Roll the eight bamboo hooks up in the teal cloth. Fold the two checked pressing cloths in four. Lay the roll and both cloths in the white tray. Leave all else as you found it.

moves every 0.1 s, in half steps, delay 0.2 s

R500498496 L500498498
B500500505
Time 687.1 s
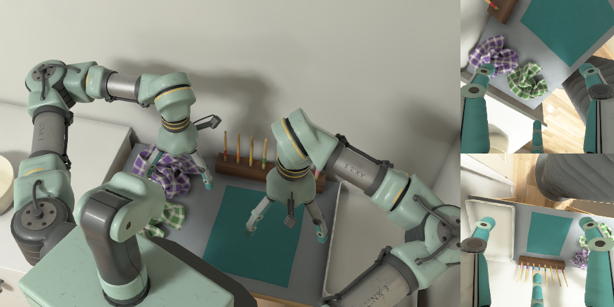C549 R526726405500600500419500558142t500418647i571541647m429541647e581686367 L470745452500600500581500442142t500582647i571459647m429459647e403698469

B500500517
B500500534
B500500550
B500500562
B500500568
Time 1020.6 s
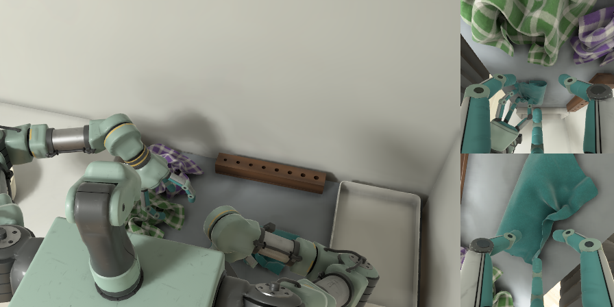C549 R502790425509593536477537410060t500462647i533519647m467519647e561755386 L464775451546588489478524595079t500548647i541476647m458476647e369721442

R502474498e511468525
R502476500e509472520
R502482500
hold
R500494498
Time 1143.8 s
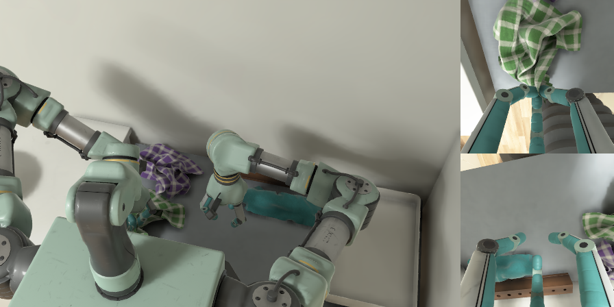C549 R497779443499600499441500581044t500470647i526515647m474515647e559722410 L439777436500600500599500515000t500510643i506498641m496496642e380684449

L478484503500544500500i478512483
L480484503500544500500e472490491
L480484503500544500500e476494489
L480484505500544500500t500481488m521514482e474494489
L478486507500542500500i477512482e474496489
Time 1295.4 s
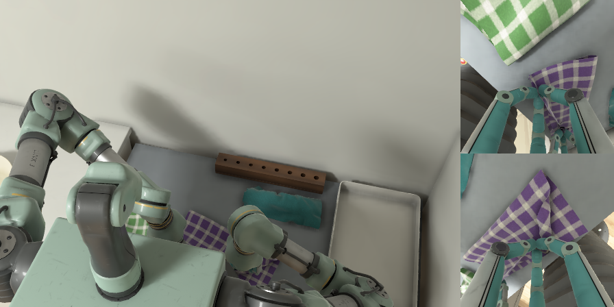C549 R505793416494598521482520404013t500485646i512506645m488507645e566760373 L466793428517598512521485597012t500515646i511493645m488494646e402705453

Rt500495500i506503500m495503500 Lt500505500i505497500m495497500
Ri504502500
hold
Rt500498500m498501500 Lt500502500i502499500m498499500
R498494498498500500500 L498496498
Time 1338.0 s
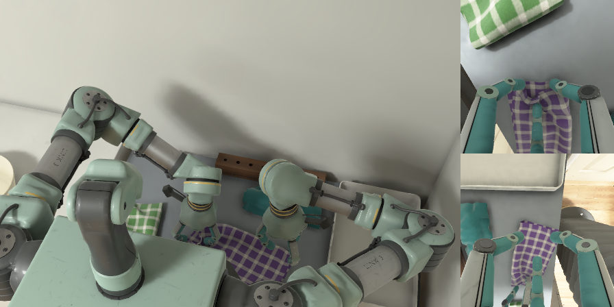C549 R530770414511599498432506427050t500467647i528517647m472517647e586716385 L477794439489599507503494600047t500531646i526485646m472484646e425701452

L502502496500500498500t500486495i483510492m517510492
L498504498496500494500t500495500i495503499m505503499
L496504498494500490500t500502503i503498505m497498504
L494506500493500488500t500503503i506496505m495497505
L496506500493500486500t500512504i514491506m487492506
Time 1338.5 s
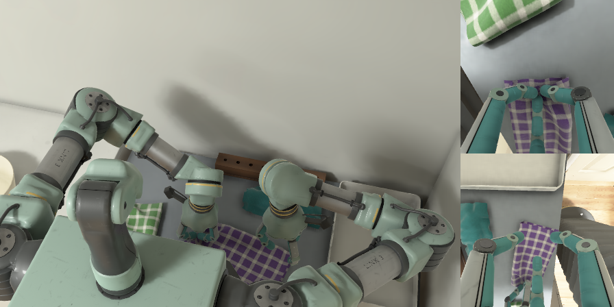C549 R530770414510599498432506427050t500467647i528517647m472517647e586716385 L478795438491599505503495600009t500515642i509495640m490494641e424703452

L496506500493500486500t500514503i515491504m485491504
L498496498502500502500t500513503i512493503m484491504
Lt500511503i508496502m485491504
Lt500509502i506497501m487492503
Lt500504501i502499501m489493503
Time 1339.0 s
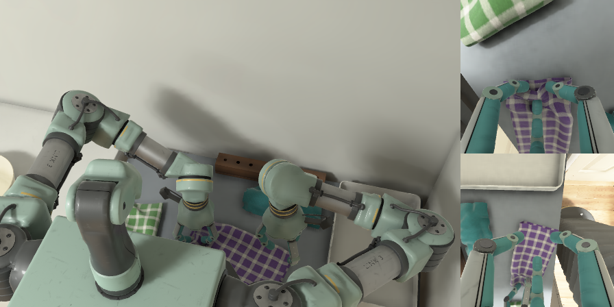C549 R530769414511599498432506427050t500467647i528517647m472517647e586716385 L477795438496600503503497600037t500528646i524486646m478488645e420704452

Lt500499500m489494503
Lt500497499i499500500
hold
Lm491495503
Lt500499500
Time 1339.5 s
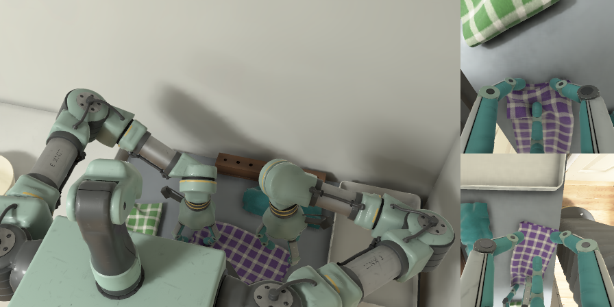C549 R530770414511599498432506427050t500467647i528517647m472517647e586716385 L478795439494600504503496600045t500530646i526485647m473484646e421703452

Lm491495504
hold
hold
L500504496502500500500
L500504494502500498500m492496503
L500504494502500496500
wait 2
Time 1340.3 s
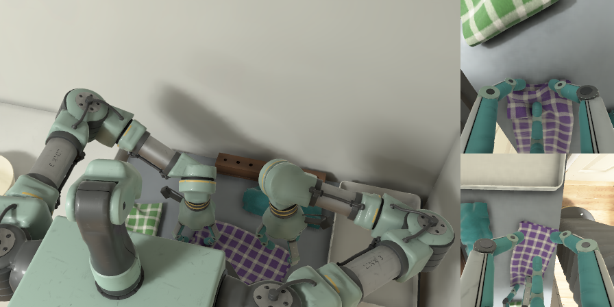C549 R530770414511599498432506427050t500467647i528517647m472517647e586716385 L478795438496600505503496600045t500530646i526485647m473485647e420703452

L500504496t500497499i495503498m503502499
Lt500491497i488507495m512507495
L502504494t500483494i479513490m522513490
L502502496t500477489i472516483m530517482
L502498494t500485494i483510491m518510490
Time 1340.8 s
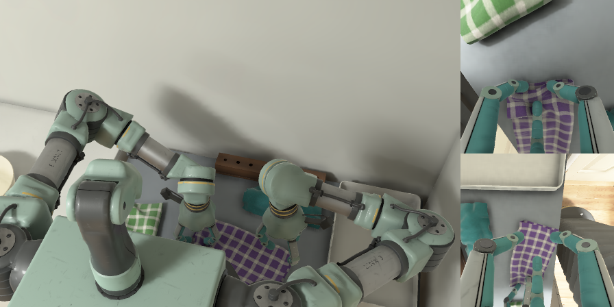C549 R530770414511599498432506427050t500467647i528517647m472517647e586716385 L478796438496600505503496600022t500521644i515491642m484491643e420704452

L502498496t500511507i514491509m486491509
L502502494t500506505i506495507m494496506
L502504496t500497500i496502500m505503500
L502506496t500489495i485509493m515508493
L502506496t500492498i490506496m509505497
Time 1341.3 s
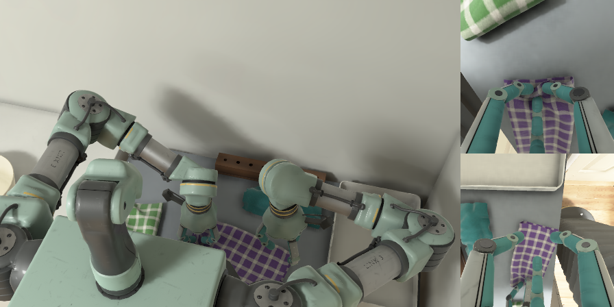C549 R530769414511599498432506427050t500467647i528517647m472517647e586716385 L479796437496600505503495600013t500517644i512493644m488493643e422705452

L502502496t500498500i495502499m504502499
L504502494t500502502i500499501m500499501
Li498500500m501500500
L504504494t500495498i491505495m508504496
Lt500487494i482510488m517509489
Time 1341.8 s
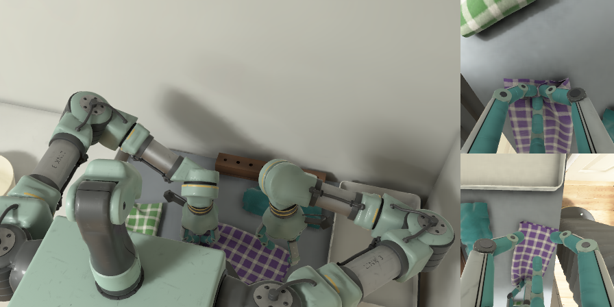C549 R530769414511599498432506427050t500467647i528517647m472517647e586716385 L480796437496600505503495600004t500512643i508496643m492496643e423705452

L504502494t500482490i476513481m523513482
Lt500482489i475513480m524513481
L502504494
L502504494
L504502494
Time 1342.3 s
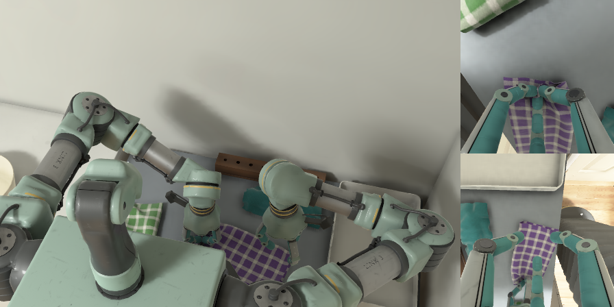C549 R530770414511599498432506427050t500467647i528517647m472517647e586716385 L481796436496600505503495600001t500510642i507497643m493496642e424705452

L504502494
L504504494
hold
hold
hold
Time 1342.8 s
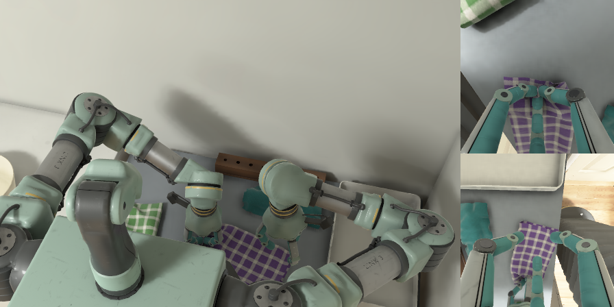C549 R530770414511599498432506427050t500467647i528517647m472517647e586716385 L482796436496600505503495600001t500510642i507497643m493496642e425705452

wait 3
L498496496
L500490496
L500484496498500498500
L502482498
L500484498496500498500
L502488496
L504492494500502502500
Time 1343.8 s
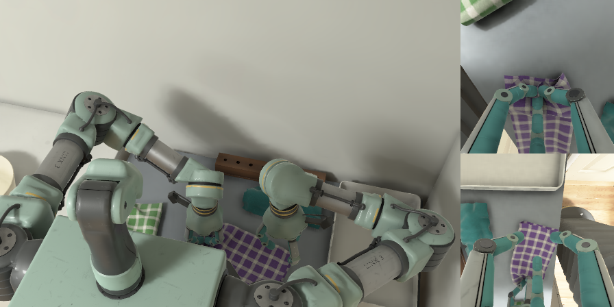C549 R530770414511599498432506427050t500467647i528517647m472517647e586716385 L483794435497600504503496600001t500510643i507497643m493496642e424704452

L506494490504502506500
L507498488506502508500
L507498486506500510500
L507500486506500510500
L504500490506500508500
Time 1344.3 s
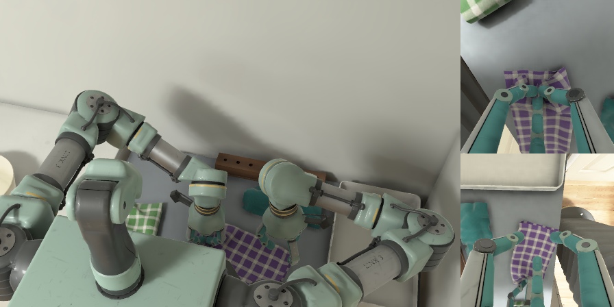C549 R530770414511599498432506427050t500467647i528517647m472517647e586716385 L484794434493600505504495600001t500510643i507497643m493496642e429703451

L502502492504500506500
L500504496
L498508498
L498510498
hold
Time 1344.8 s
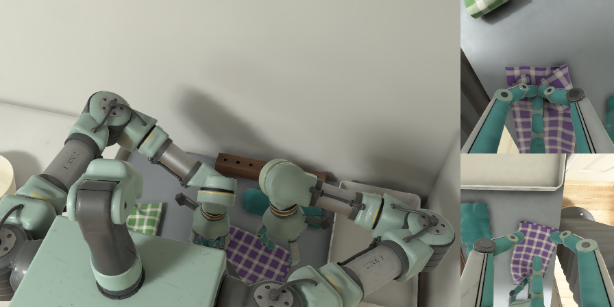C549 R530770414511599498432506427050t500467647i528517647m472517647e586716385 L485794433489599508504493600001t500510642i507497643m493496642e433703450

L498502498
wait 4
L496500500
L494498500
L494498502
L492498502
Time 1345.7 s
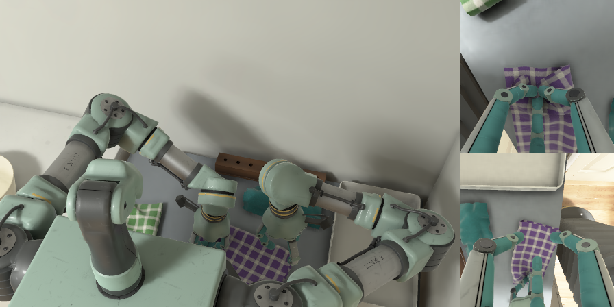C549 R530770414511599498432506427050t500467647i528517647m472517647e586716385 L485796433489599508504493600001t500510642i507497643m493496642e433704450

L492498502t500485492i479512484m521512485
L492498502t500487493i481510486m519510487
L492498502t500489494i483509488m517509489
L492498502t500496499i492504496m508504496
L492498502t500506503i505496502m495497502
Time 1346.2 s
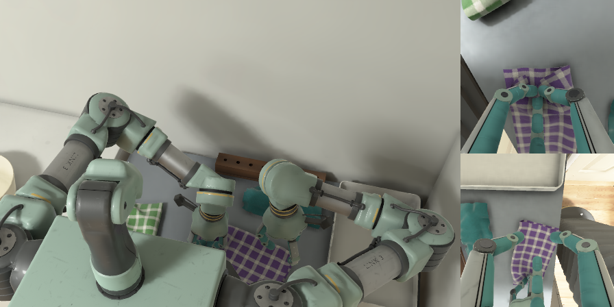C549 R530770414511599498432506427050t500467647i528517647m472517647e586716385 L484796433489599508504493600002t500510643i507497643m492496643e432704450

L492498504t500509503i509494503m491494503
L492498504t500511502i512492503m488492503
L492498502t500507501i509495502m489493503
L492500502t500505501i506496501m487493503
L492500502m488493503
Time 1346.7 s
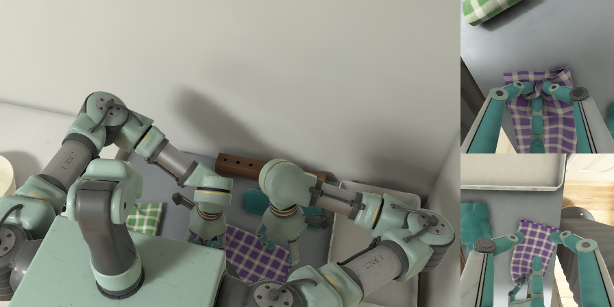C549 R530770414511599498432506427050t500467647i528517647m472517647e586716385 L482795434489599508504493600024t500522646i519490647m485491644e431703450

L492500502t500504500i503498500m486492503
L492498502m486492504
Lt500504500i504498500m484491504
L494500500t500503500m485492504
L494500500t500505500i504497500m484491503
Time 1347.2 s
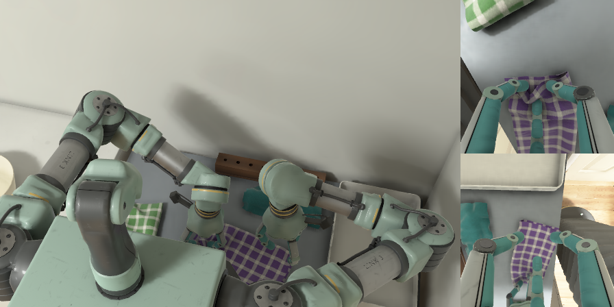C549 R530770414511599498432506427050t500467647i528517647m472517647e586716385 L481795435489599508504493600036t500526647i522487647m478487645e429703451

L492500502i503498500m484491503
Lt500502500
L496500500
L498500498
Lm491495503
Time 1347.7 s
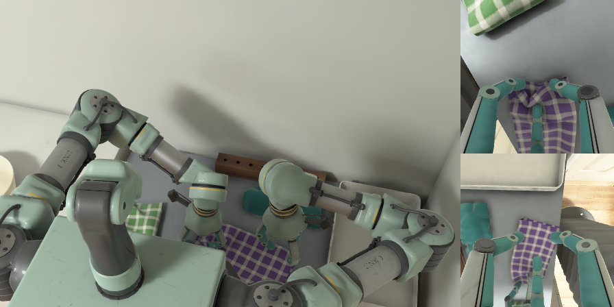C549 R530770414511599498432506427050t500467647i528517647m472517647e586716385 L480794436489599507504493600048t500531647i527485647m470482646e428702451

Lt500499500i498501500m494497502
Lt500495499i494504498m504502499
L498502498t500492497i490506496m510506497
Lt500493498i491505497
Lt500497499i496502499m506503499
Lt500500501i500500501m501500501
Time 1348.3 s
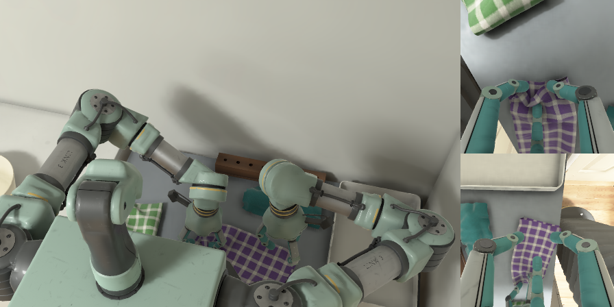C549 R530770414510599498432506427050t500467647i528517647m472517647e586716385 L480795436489599507504493600030t500523644i517490644m477487644e428703451

Lt500508502i510494503m496497502
hold
hold
Lm496499501
hold
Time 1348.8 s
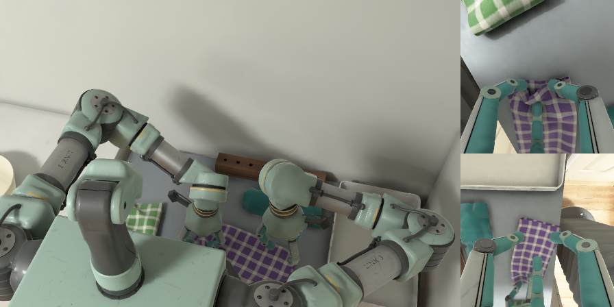C549 R530770414511599498432506427050t500467647i528517647m472517647e586716385 L480794436489599508504493600043t500530646i526485646m475485645e428703451

Lm496499502
Lm496498502
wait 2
Lm496498502
hold
L500500498498498498500
L502502496496498496500m495498501
L504502496496498494500
L502502496496498492500m495497501
L500504496494500490500
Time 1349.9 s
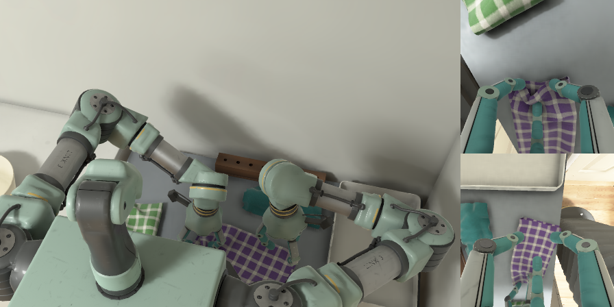C549 R530770414511599498432506427050t500467647i528517647m472517647e586716385 L481794435490599506503494600045t500531646i527484647m474485647e427703451

L498504498493500488500
L496506498491500486500
L494504500491500486500
L496504498491500486500
L496504498493500488500m496498502
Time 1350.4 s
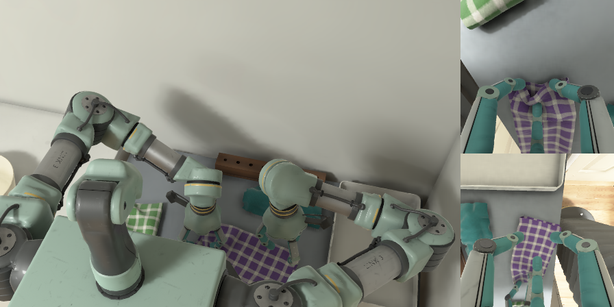C549 R530770414511599498432506427050t500467647i528517647m472517647e586716385 L481795435499600501502499600046t500531646i527484647m473484646e421706452

hold
hold
L498504498498500498500
Lm500500499
Lm501501499
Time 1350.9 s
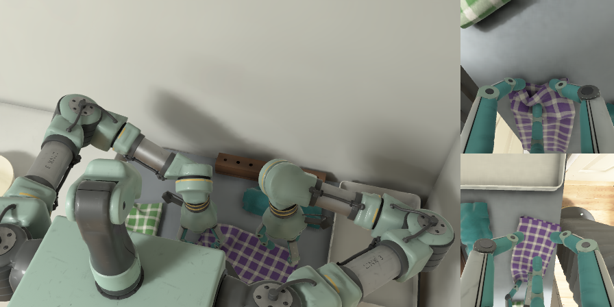C549 R530769414511599498432506427050t500467647i528517647m472517647e586716385 L481795435504600498502502600048t500531646i527485646m470483648e417707453

Lt500500501m502501499
Lm502501499
Lm502501499
hold
Lt500501501
Li500501500
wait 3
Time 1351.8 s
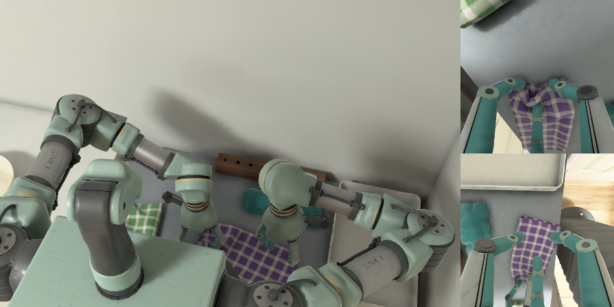C549 R530770414511599498432506427050t500467647i528517647m472517647e586716385 L481795435505600498502502600046t500530647i527485646m472484646e416707453

L500504498492494504500t500502500
L502502498490488506500
L502504498490486506500
L502504496496486502500t500502501
L500506496498488500500
L500506496500488498500
L498506496502492498500
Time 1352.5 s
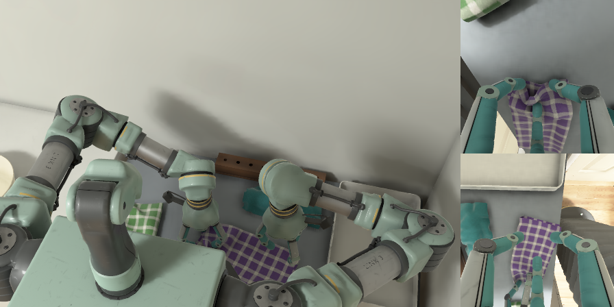C549 R530770414511599498432506427050t500467647i528517647m472517647e586716385 L482795436503600495494505600046t500530646i527485646m473484646e417708452

L498506496504496496500
L496506494506500496500i500499500
L496504494504500496500t500503502
hold
hold
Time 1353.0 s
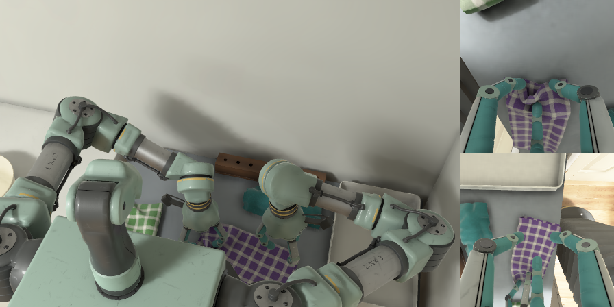C549 R530770414511599498432506427050t500467647i528517647m472517647e586716385 L482795435505600498490502600046t500531646i527485646m473484646e417709452

L498506498
hold
Li500499501
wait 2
Lt500499500i499500500
L496504498t500493498i494503498m506503498
Lt500489496i488506496m511506496
Lt500489496i488507495m513507495
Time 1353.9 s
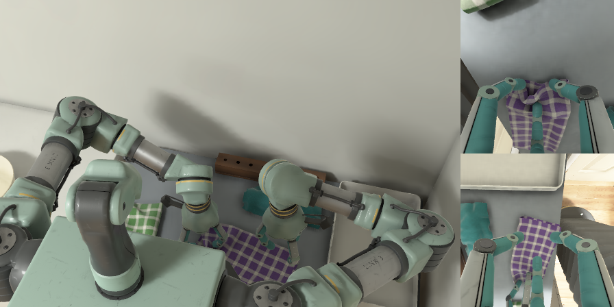C549 R530770414511599498432506427050t500467647i528517647m472517647e586716385 L482795435505600499490501599039t500527646i523486645m475486645e417709452

L496502496t500494498i493504498m507504498
L498502498t500499501i499501501m501501501
L498504498t500502502i503498503m497498503
L498506498m496498502
Lt500502502i503498502m497499502
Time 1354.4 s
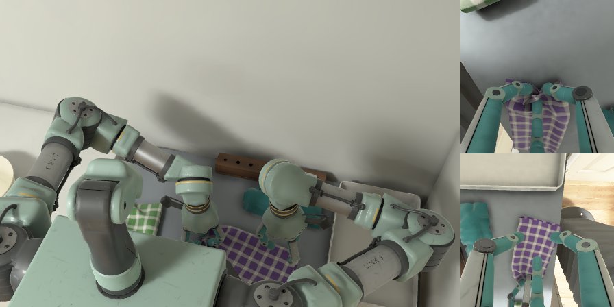C549 R530769414511599498432506427050t500467647i528517647m472517647e586716385 L482796435506600499490502599022t500519644i516491644m483490644e416709452

L498506498500500500500t500503502m498499501
Li504498502
Lt500505502i505497502m498499501
L496504498t500508502i507496502m496498501
Lt500509503i508496503
L496504498t500509503i508496503m496497501
Lt500509503i508496503m497498501
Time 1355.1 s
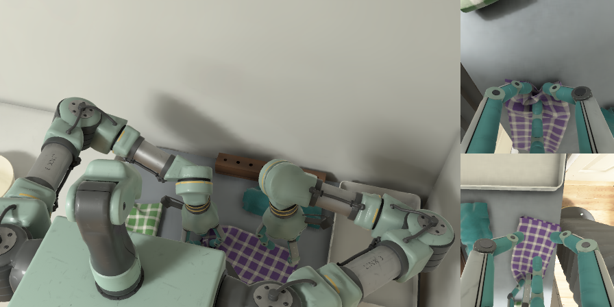C549 R530770414511599498432506427050t500467647i528517647m472517647e586716385 L482796435506600499490501600028t500521644i518490644m479488646e416709452

Lt500505502i505497502m500500501
Lt500504502i504497502
L494504498t500499500i499501500m504503498
Lt500495499i494504498m509505496
Lt500491497i488507495m514508494
L496504498t500486495i482510491m518510491
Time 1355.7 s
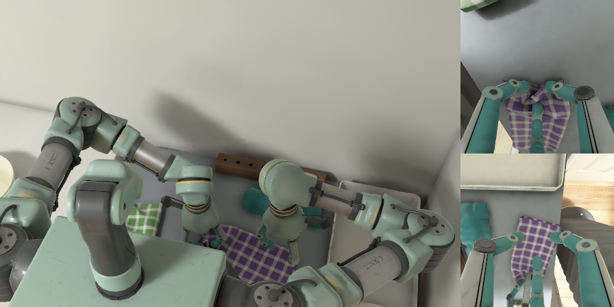C549 R530770414511599498432506427050t500467647i528517647m472517647e586716385 L482796435506600499490501600029t500522645i519489645m480489645e416709452

Li487507494m513507494
L498502498t500496499i496502499m504502499
L498502498t500501502i501499503m499499502
L498504498t500503503i503498504m497498503
Lt500504503i504497503m496497503
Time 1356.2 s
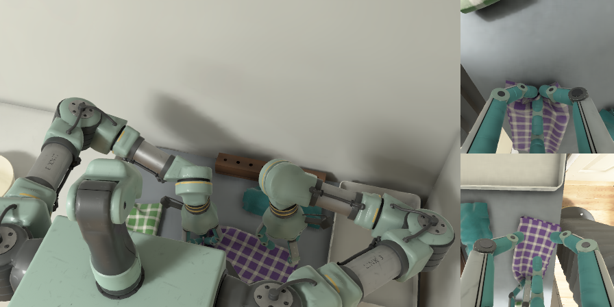C549 R530769414511599498432506427050t500467647i528517647m472517647e586716385 L482796435506600499490501599006t500512642i509495642m490495642e416710452

Li503498503m496497503
Lt500504503i503498502m497498502
L496504498t500506503i505497502m496498502
Lt500509503i508495503m494497502
Lt500510503i509494503m493496502
Lt500510504i509495504m493496503
L496504500t500510504i509495504m494496503
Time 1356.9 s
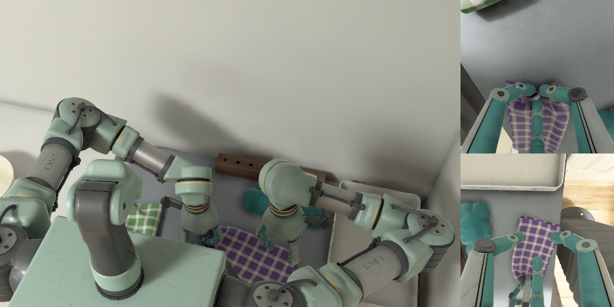C549 R530770414511599498432506427050t500467647i528517647m472517647e586716385 L482796435506600499490501600016t500516644i513493644m485491645e416709452

Lt500505503i504498502m498499501
Lt500500501i498501500m504502499
Lt500496499i493504497m509505496
L496504498t500496499m509505496
Lt500494498i492505496m509506495
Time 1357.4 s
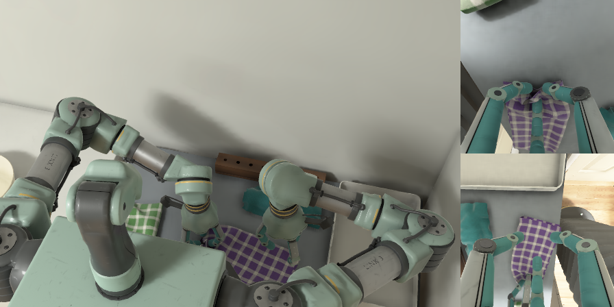C549 R530770414511599498432506427050t500467647i528517647m472517647e586716385 L482796435506600499490501600019t500518645i514491645m484490646e416709452

L496502496t500495498i493504496m508505496
L496502496t500493497i490506495m509505495
L496502498t500493497
L496502498t500494498i491505496m508504496
L496504498t500496499i493504497m507503497
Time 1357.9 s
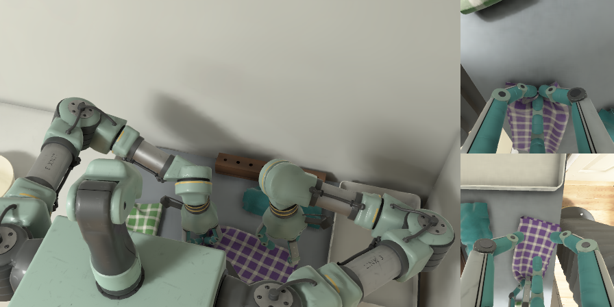C549 R530769414511599498432506427050t500467647i528517647m472517647e586716385 L482796435506600499490501599004t500511643i508495643m491496642e416710452

Lt500497499i494503497m505502498
Lt500499500i496502499m503501499
L496504498t500496499i494504497m506503497
Lt500493497i490506494m510505495
Lt500489495i485509490m515508491
L494504498t500486492i481511486m519510487
Lt500483490i478513483m522512483
Lt500482489i476514481m523513482
hold
hold
hold
L494504498
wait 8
R503494516500494500500 L494500500500502500500
R509490532498486500500 L492496500
R514488547498480500500 L492490502
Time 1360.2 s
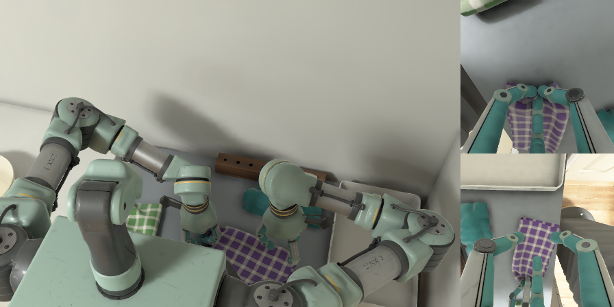C549 R530769415511599498432506427050t500467647i528517647m472517647e586716385 L481796436506600499490501600002t500510643i507495643m492496642e415710452

R516488553498478500500 L492486502500502500500t500482489
R516488553498478500500 L492482504498502498500
R516490551498478500500 L490480504498504498500
R516490549498478500500 L488478505500504498500
R516492549498478500500 L486478507500506498500m524513482
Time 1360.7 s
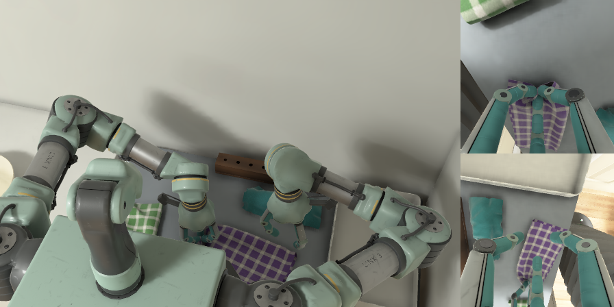C549 R534768426511599497445504417050t500467647i528517647m472517647e585716387 L480794436507600498492502600002t500510643i507495643m492496642e413708453

R516494547498478500500 L484476509500506498500
R516496547500478500500t500499500i501500500m499500500e483520513 L481476513500506496500
R518496547500480502500 L479476515500506496500
R520496545500482502500i502501500m499501500 L479476515500506496500
R520498545500482502500t500499500 L481478513500506498500
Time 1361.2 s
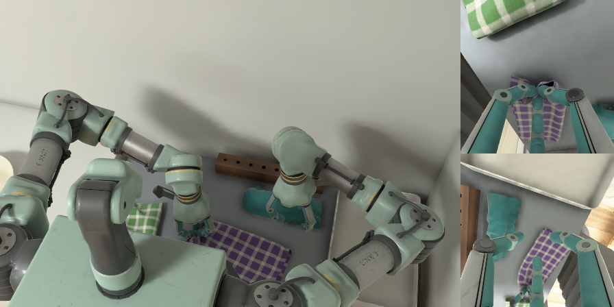C549 R538767436510599498458502409052t500466647i529517647m471517647e582718390 L477789439509600498496502600002t500510643i507495643m492496643e408704453

R520498543500482502500t500498500i502501500m498501500 L483478511500506498500
R520500543500482502500 L488480507
R520500543500484502500 L492482506500504500500
R520502543500484502500 L494482504500504502500
R522502541500484502500t500499500i501501500m499501500 L496484504502504504500
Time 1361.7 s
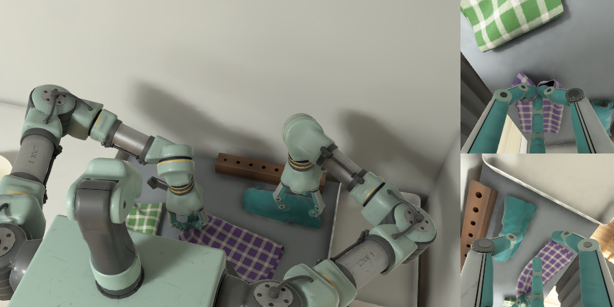C549 R543767446509600498470501405056t500464647i531518647m469518647e580721392 L474785441509600498500502600002t500510643i507495643m492496643e404701454

R524504541500482500500 L498484502502504504500
R524504539500482500500t500498500i502501500m498501500e475524517 L498486500502504504500
R522504539500482502500
R522504535500484502500 Lm524513481
R515504525
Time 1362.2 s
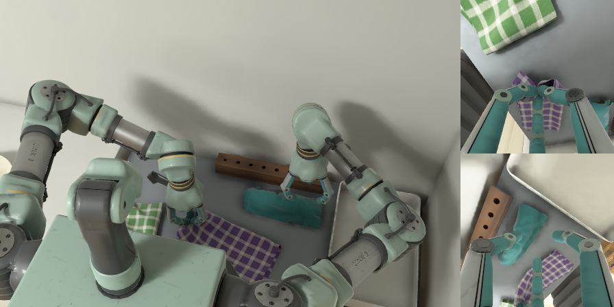C549 R547769454508600498481500402059t500462647i532519647m467519647e576725394 L474783442507600498503502600002t500510643i507495643m492496643e405698454

R507502512500494500500
hold
hold
hold
hold
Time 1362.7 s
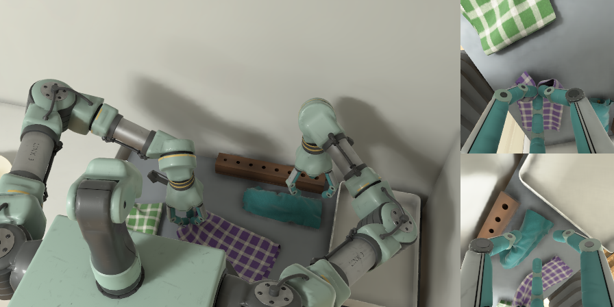C549 R549770457507600498486499401060t500462647i533519647m467519647e574726396 L474783442507600498503502600002t500510643i507495643m492496643e405698454

hold
R498494500
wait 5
L508488492502500502500
L521478487502500504500
L531470481502502506500
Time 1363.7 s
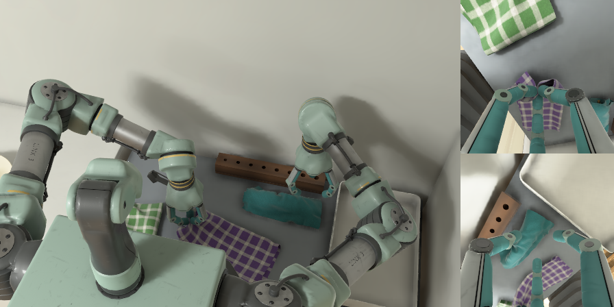C549 R549769457507600498485499401060t500462647i533519647m467519647e574726396 L474783442507600498503502600002t500510643i507495643m492496643e406698454

L535470480502502508500
L535472480502500508500
L535476478502500506500
R496496498 L535480478502500506500
L537484478502500506500
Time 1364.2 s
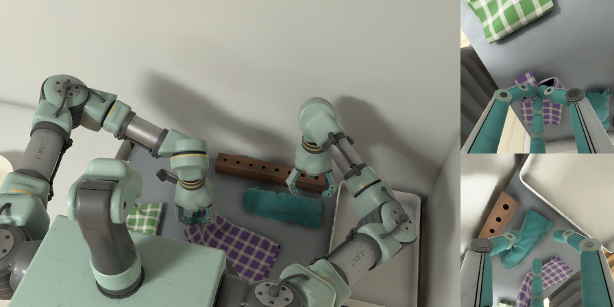C549 R549769457507600498486499401060t500462647i533519647m467519647e574726396 L481778438501600500503500600002t500510643i507495643m492496643e416694453

L539484478502500506500
L541486476502500506500
L541488476502500506500
L541492476502500506500
L543498474502500506500
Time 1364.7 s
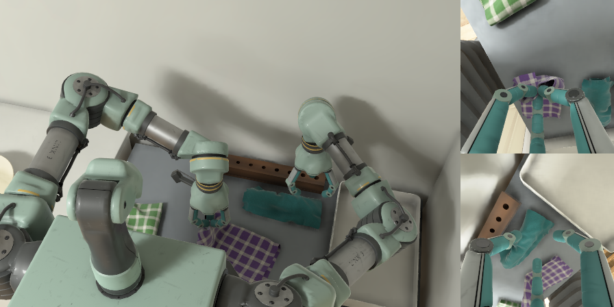C549 R549769457507600498486499401060t500462647i533519647m467519647e574726396 L488775434497600500503500600002t500510643i507495643m492496643e427692451

L547504474502500506500
L549510472502500506500
L551516472502500506500
L549520470502500506500
L547524472502500506500
